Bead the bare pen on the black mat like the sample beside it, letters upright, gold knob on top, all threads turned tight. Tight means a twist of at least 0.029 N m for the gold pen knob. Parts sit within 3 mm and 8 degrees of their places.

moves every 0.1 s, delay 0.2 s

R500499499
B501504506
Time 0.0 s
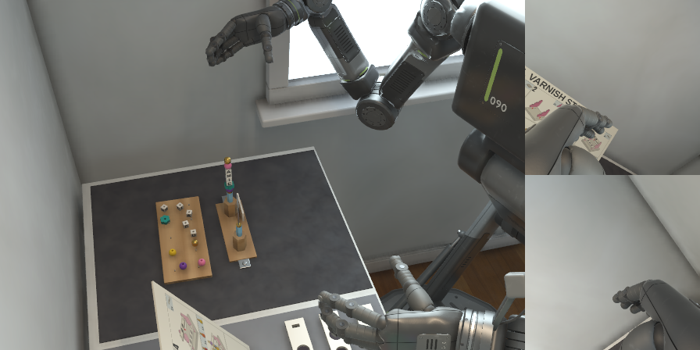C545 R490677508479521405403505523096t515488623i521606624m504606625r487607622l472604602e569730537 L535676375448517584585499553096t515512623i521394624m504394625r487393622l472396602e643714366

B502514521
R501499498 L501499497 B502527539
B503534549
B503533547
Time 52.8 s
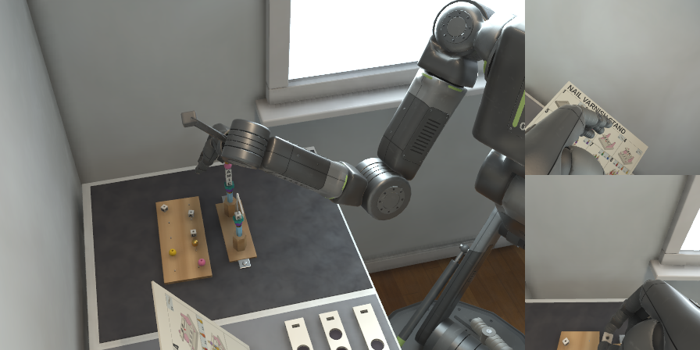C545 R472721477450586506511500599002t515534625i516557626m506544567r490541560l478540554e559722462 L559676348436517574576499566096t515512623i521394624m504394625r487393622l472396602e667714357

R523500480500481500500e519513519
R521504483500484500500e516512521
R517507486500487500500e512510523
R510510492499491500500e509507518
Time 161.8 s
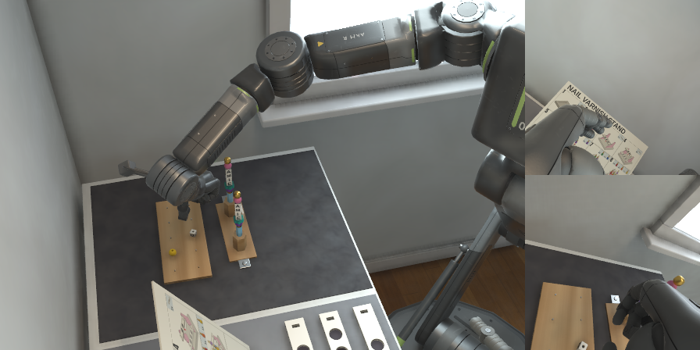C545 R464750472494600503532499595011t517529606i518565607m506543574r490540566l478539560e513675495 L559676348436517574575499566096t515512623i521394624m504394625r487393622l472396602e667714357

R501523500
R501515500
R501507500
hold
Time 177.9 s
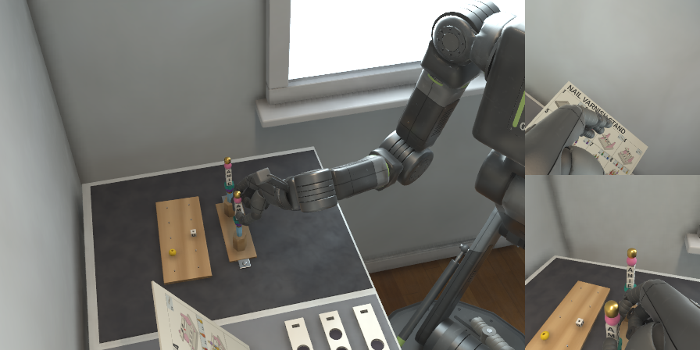C545 R487746466440579485476500597002t518533607i520557608m506544564r491541557l479541552e577735498 L559676348436517574576499566096t515512623i521394624m504394625r487393622l472396602e667714356

Rt500504498i500496498
Rt501500500i500499500m500499501l500500501
Rt500499500i500501500
Rt500498500i500502500r501500500
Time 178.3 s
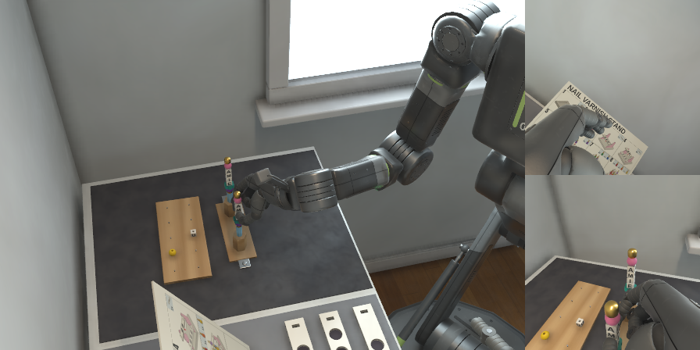C545 R487746466440579485475500597003t518533607i519557608m506545563r490541557l479542551e577735499 L559676348436517574575499566096t515512623i521394624m504394625r487393622l472396602e667714356

Rt499497500i500503500
Ri500503500
Rt499492501i499509500m500500503r500499502l501498502
Rt499494499i498509499m500500506r499501504l500499503
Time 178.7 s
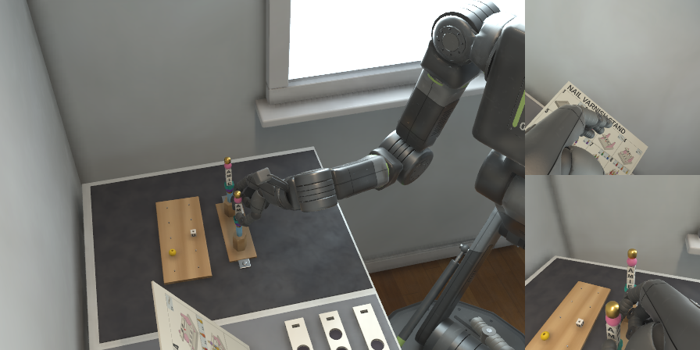C545 R487746466440579485475500597006t518530607i519559609m506544564r491541557l478542552e577735499 L559676348436517574576499566096t515512623i521394624m504394625r487393622l472396602e667714356

Rt499497499m500500506r499499505l501497504
Rt500501499m500500506
Rm500500504r500500502l501499503
Rm500500503r500500502
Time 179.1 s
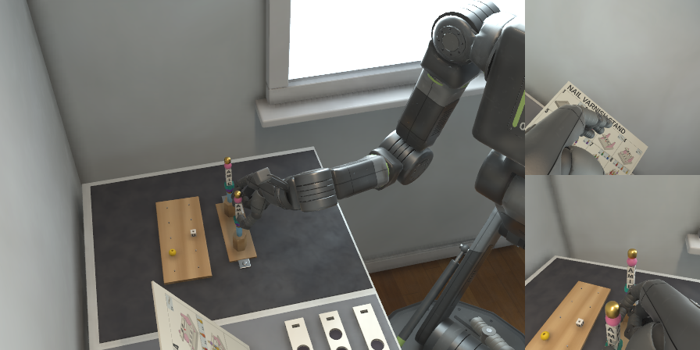C545 R487746466440579485475500597017t517524607i518568608m506544570r490540562l479539556e577735499 L559676348436517574576499566096t515512623i521394624m504394625r487393622l472396602e667714356

Rr500500502
R500499500r500500502l500500501
R500495500r500500502l500500501
R500487500
R500480500
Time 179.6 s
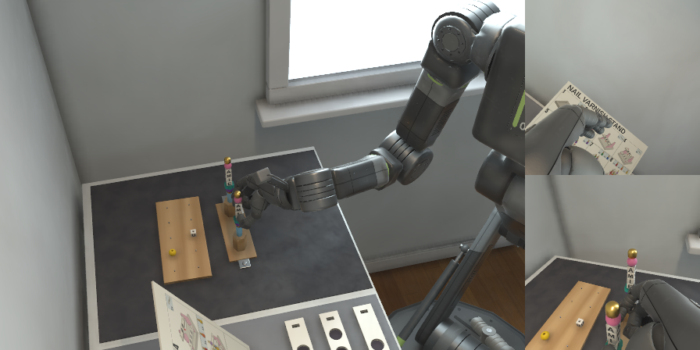C545 R487746466441579485475500597016t517526607i517569608m506543574r490540565l479539559e577735499 L559676348436517574575499566096t515512623i521394624m504394625r487393622l472396602e667714356

R500475500
R500478500501498496500e486497497
R500485500503496492500e483496498
R500492500505495488500
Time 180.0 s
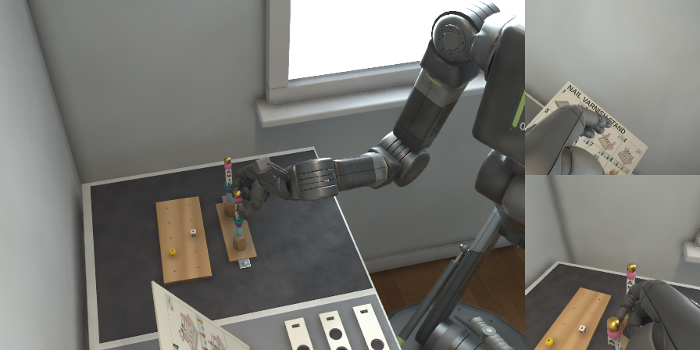C545 R487738466441579485475500597016t517526606i517569608m506543574r490540566l479539559e575735497 L559676348436517574575499566096t515512623i521394624m504394625r487393622l472396602e667714356

R500495501506494486500
R499495501506493485500
R499495500506493485500e486495485
R500495500506493485500e494497472
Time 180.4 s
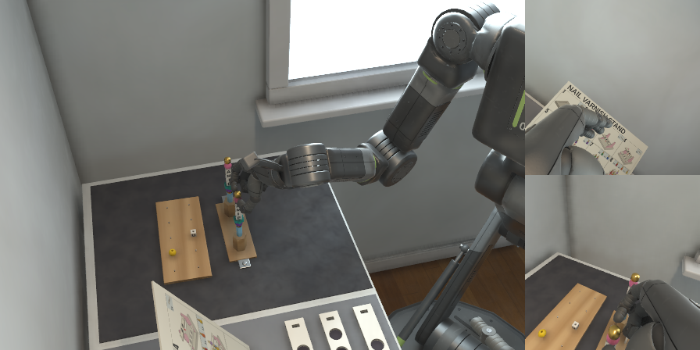C545 R488735466457589487467498595016t517526606i517569608m506543574r490540566l479539559e568733495 L559676348436517574575499566096t515512623i521394624m504394625r487393622l472396602e667714356

R500495500506493485500e500497463
R500495500507493485500e501495460
R500495500507493485500e499492460
R500496500506494486500e498491465
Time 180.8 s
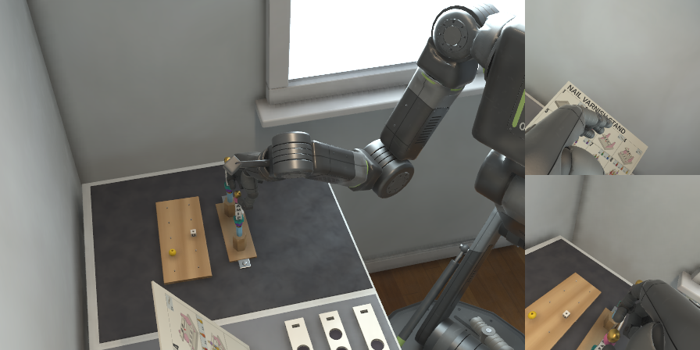C545 R488733467478597492458498591016t517526606i517569608m506543574r490540566l479539559e564731486 L559676348436517574575499566096t515512623i521394624m504394625r487393622l472396602e667714356

R500496500505494488500e497491472
R500499501504496491500e499494480
R501504501e503498487
R501505501e506500493
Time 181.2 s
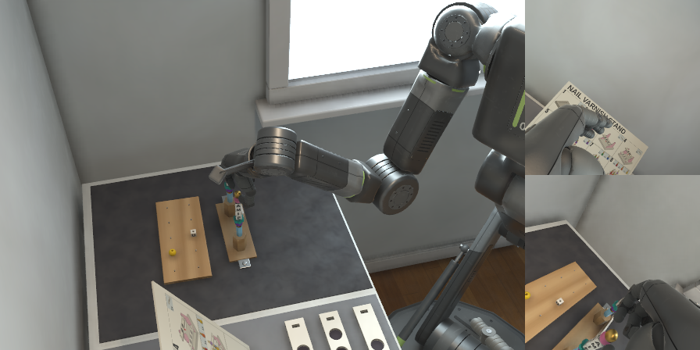C545 R489732467498600499449500586016t517526606i517569608m506543574r490540566l479539559e564728471 L559676348435517574575499566096t515512623i521394624m504394625r487393622l472396602e667713357

hold
R500500501
hold
hold
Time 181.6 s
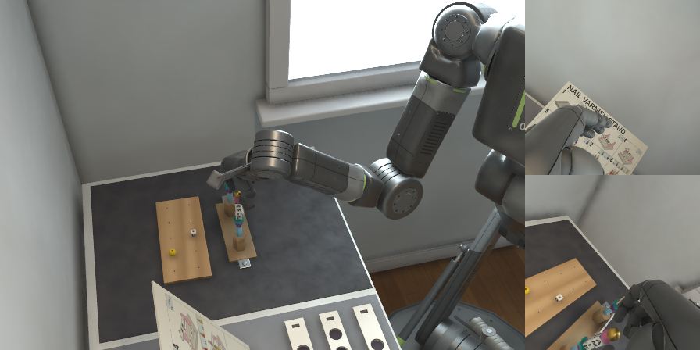C545 R489734467500600500449500586016t517526606i517569608m506543574r490540566l479539559e565727467 L559676348436517574576499566096t515512623i521394624m504394625r487393622l472396602e667714356

R500499501500499500500t500505500i500495500
hold
R501499501500499500500i500495500
R501499501500499500500i500495500
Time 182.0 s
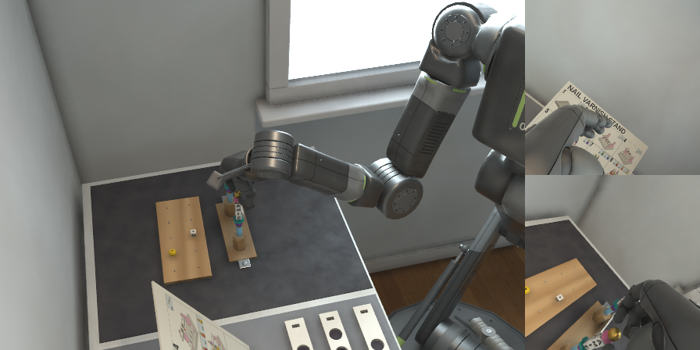C545 R489734467500600500448500586012t517528607i517566608m506543574r490540566l479539559e565727467 L559676348436517574575499566096t515512623i521394624m504394625r487393622l472396602e667714357

Rt500501500i500495500
R500499501500499500500t501502500i501495500
R500499501500498500500t501503500i501495500
R501499501500497500500t500504500i501495500
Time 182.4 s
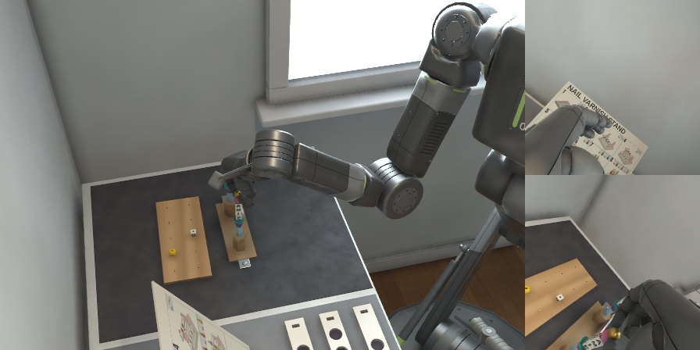C545 R489734467500600500448500585006t517531607i518560608m506543574r490540566l479539559e565727468 L559676348436517574575499566096t515512623i521394624m504394625r487393622l472396602e667714356

R501499501500490500500t500501498i500498498
R500499501499481500500t500506496i501493495m500500497r500501498l500501498
R499499502499469500500t501511494i502489493r500500497l501500497
R499499502500459500500t501512494m500500497r500500497l501500497
